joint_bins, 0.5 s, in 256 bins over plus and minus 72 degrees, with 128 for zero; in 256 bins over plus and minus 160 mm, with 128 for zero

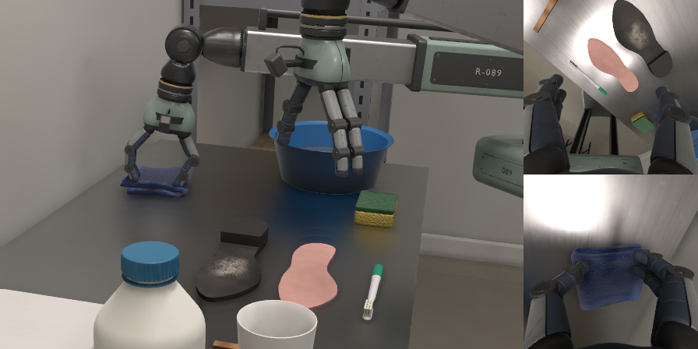R joints 29 92 270 0 -82 0, 688 -531 31, 16 -9 -98, 86 -48 18, 60, tips 0 -39 145, 12 39 146, -12 39 146. L joints -24 106 274 0 -106 114, 658 -104 190, 0 0 -100, 0 -100 0, 126, tips 0 75 145, 12 -74 147, -12 -74 147. Torso joints 633. Camera 1251 701 462, -51 -81 -30, -85 52 4

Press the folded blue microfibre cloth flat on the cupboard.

130 138 127 128 119 126 131 128 127 128 128 128 128 128 128 128 128 128 128 128 128 128 255 128 128 128 128 128 128 128 128 128 128
